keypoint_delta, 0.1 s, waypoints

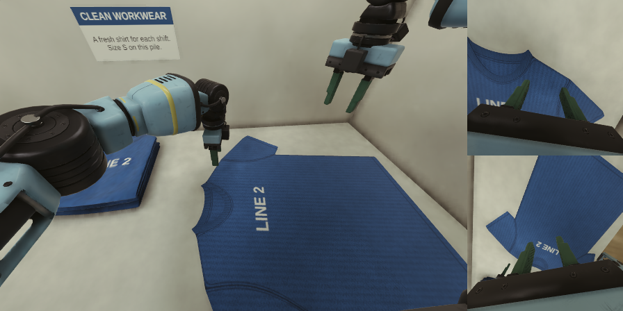R 255 180 378, 0 100 -1, 63 0 -78, 44. L -57 386 415, 0 100 -1, 6 1 100, 60. Base. Head -6 43. Camera 485, 0 68 73, 100 0 0

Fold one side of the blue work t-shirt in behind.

R500500500500499500500499500 L498507504497500500503500500 B500500500 E501500
